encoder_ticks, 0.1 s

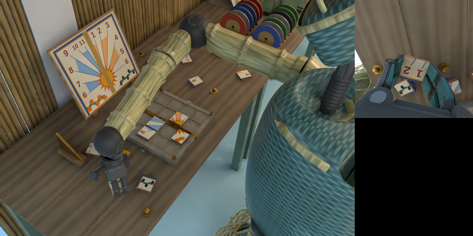R joints 97 -11 79 97 -85 -77 36, 476 372 66, 0 0 -100, 94 -34 0, 56. Torso joints 651. Base. Camera -110 682 1095, 47 -48 -74, -71 -71 0
3153,1925,2944,3149,1085,1177,2459,56,651,0,0,2048

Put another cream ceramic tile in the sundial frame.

3154,1986,2948,3184,1084,1167,2264,53,651,0,0,2048
